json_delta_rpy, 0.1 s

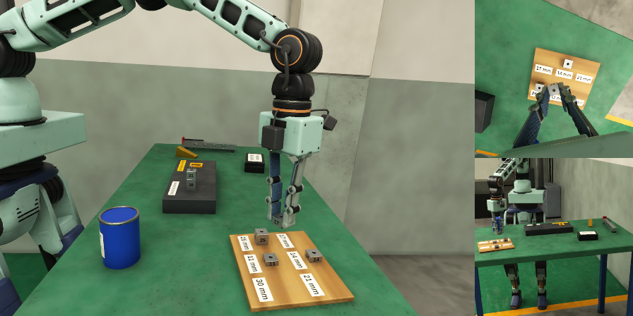R 661 -55 97, 1 -1 -100, 76 -65 2, 23. Base. Camera 653 -549 343, -16 94 -29, 98 18 6

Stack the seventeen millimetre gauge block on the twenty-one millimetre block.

{"arm": {"position": {"x": -18.0, "y": 14.6, "z": 5.9}, "rotation": {"roll": 0.4, "pitch": 0.1, "yaw": -3.3}, "grip": 0.10}}
